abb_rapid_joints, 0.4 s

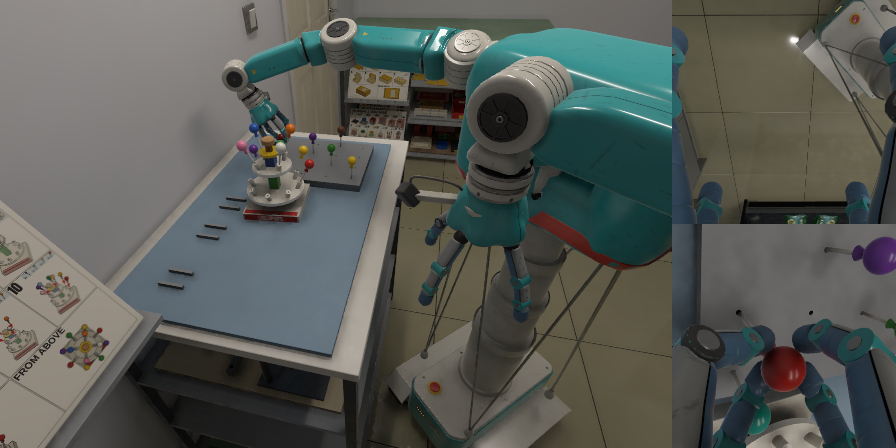R joints 64 78 -84 44 -66 103 54, 363 -639 960, -40 23 -89, -14 94 31, 20, tips 0 -17 123, 16 0 123, 0 17 123, -16 0 123. L joints 97 49 -70 100 -74 96 -16, 429 128 1124, 0 0 -100, 0 -100 0, 126, tips 0 73 123, 73 0 123, 0 -73 123, -73 0 123. Torso joints 480. Base. Camera 723 321 1473, -37 -67 -64, -86 51 -4
T_ROB_R: MoveAbsJ [64.3,78.4,-83.9,43.6,-66.5,102.5,53.8], vmax, fine, tool0;
T_ROB_R: g_MoveTo 19.8;
T_ROB_R: Set_thumb [0.0,-16.7,122.8];
T_ROB_R: Set_index [16.1,0.0,123.2];
T_ROB_R: Set_middle [0.0,16.5,122.8];
T_ROB_R: Set_ring [-16.2,0.0,123.4];
T_ROB_L: MoveAbsJ [97.5,48.5,-69.5,100.5,-74.2,95.8,-16.2], vmax, fine, tool0;
T_ROB_L: g_MoveTo 126.1;
T_ROB_L: Set_thumb [0.0,72.7,123.1];
T_ROB_L: Set_index [72.8,0.0,123.1];
T_ROB_L: Set_middle [0.0,-72.8,123.1];
T_ROB_L: Set_ring [-72.8,0.0,123.1];
Set_torso [480.4];
Set_base [0.0,0.0,0.0];

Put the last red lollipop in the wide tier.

T_ROB_R: MoveAbsJ [63.9,78.0,-83.9,43.1,-66.4,102.2,53.5], vmax, fine, tool0;
T_ROB_R: Set_index [16.1,0.0,123.1];
T_ROB_R: Set_middle [0.0,16.6,122.7];
T_ROB_R: Set_ring [-16.1,0.0,123.3];
